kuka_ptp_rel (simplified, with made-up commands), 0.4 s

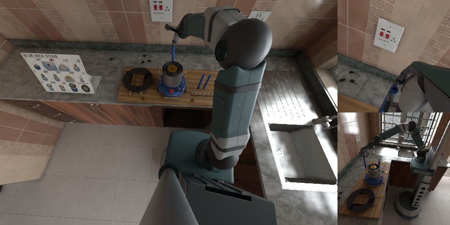R joints -23 30 89 18 31, 670 294 345, 5 36 -93, 100 -2 4, 5, tips 18 32 107, 18 59 109, 6 45 64. Torso joints 784. Base. Head 12 67. Camera -3 185 831, 38 8 -92, 20 -98 0

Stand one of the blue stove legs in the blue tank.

PTP_REL {A1 -0.08, A2 5.56, A3 3.40, A4 -8.96, A5 0.06}
GRIP(0.0)
